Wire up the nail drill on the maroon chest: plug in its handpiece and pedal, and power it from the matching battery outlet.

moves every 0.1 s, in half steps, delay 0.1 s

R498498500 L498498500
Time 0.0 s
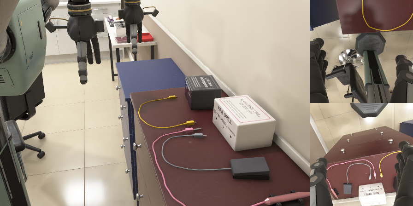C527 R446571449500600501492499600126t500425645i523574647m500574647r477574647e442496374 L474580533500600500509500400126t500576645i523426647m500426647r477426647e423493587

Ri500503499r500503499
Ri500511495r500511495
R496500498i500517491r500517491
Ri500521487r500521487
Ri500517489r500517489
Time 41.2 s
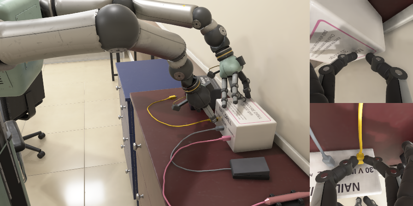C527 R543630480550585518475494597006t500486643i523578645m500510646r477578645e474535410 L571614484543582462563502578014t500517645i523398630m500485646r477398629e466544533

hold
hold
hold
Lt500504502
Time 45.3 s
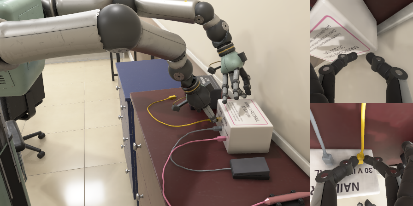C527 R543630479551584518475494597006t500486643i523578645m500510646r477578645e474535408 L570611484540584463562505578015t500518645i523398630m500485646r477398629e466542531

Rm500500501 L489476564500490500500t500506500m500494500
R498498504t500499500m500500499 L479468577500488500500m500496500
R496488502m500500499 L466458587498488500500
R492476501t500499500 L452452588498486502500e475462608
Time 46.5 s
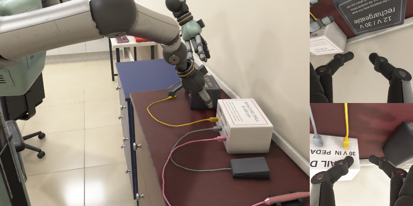C527 R538616487549583525462494592027t500476645i523598633m500521646r477599632e472526407 L539591528549584478534505594028t500524645i523398630m500478646r477398629e444528590

R517478573502470496500i500502498r500504496 L402518536500474504500e451504548
R526484580502468498500r500504496 L409532529500472502500
R529486587504468498500 L420546520500470502500
R527490591503470496500e501518578 L435560512498468504500
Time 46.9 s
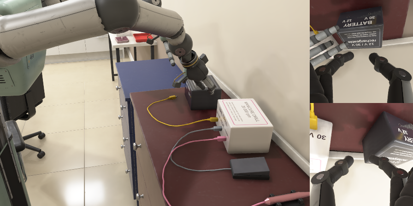C527 R541612504544582537442495582028t500476645i523602630m500522646r477599633e473527417 L518595538552585488515505599028t500524645i523398630m500478646r477398629e433529602

R521492592503472496500 L452570504498466504500
R515494593503474496500r500504496 L464576498500464504500
R508500588504476498500 L473576493500466502500
R503504576502480498500 L482572488500470502500e544522465
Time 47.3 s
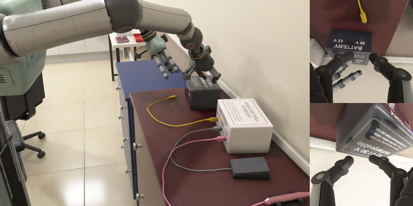C527 R546610525537580547426495567028t500476645i523602629m500522646r477598633e473531434 L508610540551586500490506599028t500524645i523398630m500478646r477398629e435533602

R499506561502484498500 L491560489500474502500e542518463
R499506544502488498500r500504496 L495544491500478502500e533516470
R497504523502492498500 L495524493500488500500
R497498504502498498500r500506494
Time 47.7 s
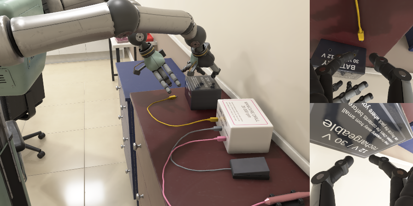C527 R547612539531580552418495557028t500476645i523602629m500522646r477598633e470538449 L505623539549587511470505595028t500524645i523398630m500478646r477398629e443538595

hold
hold
Rr500504496 L498498498
hold
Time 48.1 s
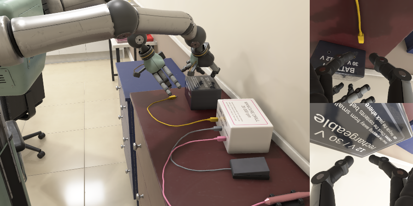C527 R547612540531579553417495556028t500476645i523602629m500522646r477599632e470539449 L505624538549586511469505595028t500524645i523398630m500478646r477398629e443538594

R497500494
R497500492
hold
Rr500504496
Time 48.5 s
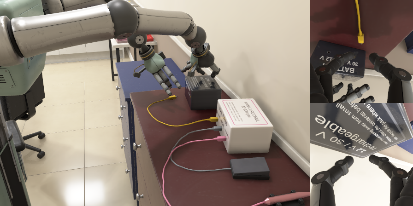C527 R547612540531579553417495556028t500476645i523602629m500522646r477598633e470539449 L505624538549586511469506595028t500524645i523398630m500478646r477398629e443538594

hold
hold
R496498497 L503510496500496500500t500497500i500499499m500502500
Rr500504496 L509526495500492500500t500494498i500500499m500508498r500501501
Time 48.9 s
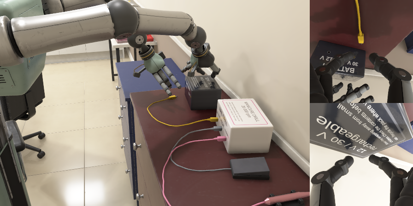C527 R547612540531579553417495556028t500476645i523602629m500522646r477598633e470539449 L505624538549586511469506595028t500524645i523398630m500478646r477398629e443538594

L513540494500488500500t500498500i500499499m500501500r500499500
L515548494500486500500t500495499i500499499m500506499r500500501
L510542497500488500500t500501501m500498501r500499500
Rr500504496 L502530498500492500500i500496497
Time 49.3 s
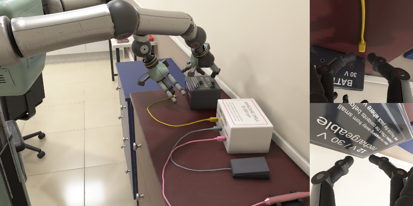C527 R547613540531579553417495556028t500476645i523602629m500522646r477598633e470539449 L509634538547587515460506592019t500519644i523400632m500483646r477397629e448543590

L498522496
L496516497500498498500t500501500i500498498
L496508498
Rr500504496
